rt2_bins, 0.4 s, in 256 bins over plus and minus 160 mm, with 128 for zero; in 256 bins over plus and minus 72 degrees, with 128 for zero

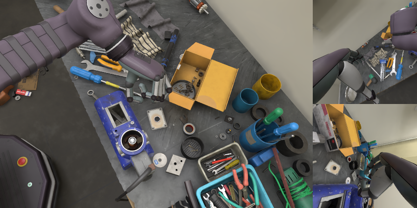R 750 -188 161, -23 -52 -82, 87 -48 6, 7, tips 16 25 122, 16 59 123, 6 35 80, -9 32 70, -22 32 63. L 611 175 333, 0 0 -100, -100 0 0, 114, tips 15 24 137, 21 -109 141, 4 -109 140, -13 -110 136, -28 -111 118. Camera 622 -392 690, 26 33 -91, 87 -49 7

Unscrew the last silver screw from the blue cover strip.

0 103 124 116 130 131 106 240 128 128 128 128 128 128 128 128 128 128 128 128 128 128 128 128 128 128 128 128 128 0 128 128 128 128 128 128 128 128 128 128 128 128 128 128 128
